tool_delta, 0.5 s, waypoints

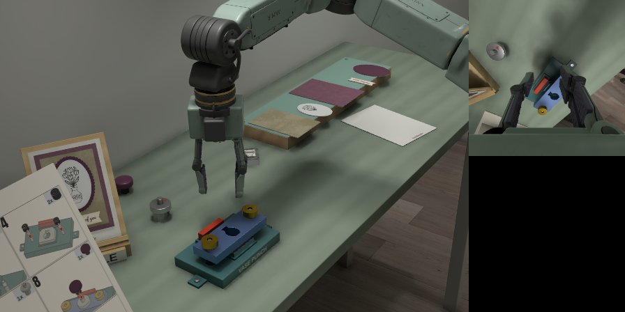R -46 564 934, 0 100 0, 100 0 -5, 48. Base. Camera 660, -2 48 88, 100 4 0

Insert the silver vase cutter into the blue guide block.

R529383494500500491506 B500500500
